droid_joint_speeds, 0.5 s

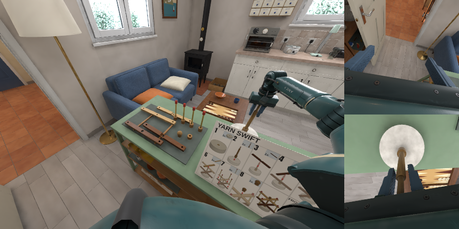R joints 70 66 -66 52 -101 90 -155, 469 -607 207, -1 -1 -100, 66 75 -1, 27. L joints 57 127 -9 141 -93 86 73, 280 443 555, 64 59 -50, 68 -73 0, 110. Torso joints 435. Base. Head -16 40. Camera 111 -23 623, 74 -21 -64, -27 -96 0

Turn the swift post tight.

[0.00, -0.01, 0.01, -0.01, 0.00, 0.01, 0.22, 1.00, 0.00, 0.00, 0.00, 0.00, 0.00, 0.00, 0.00, 0.00, 0.000, 0.000, 0.000, 0.000, 0.00, 0.00]
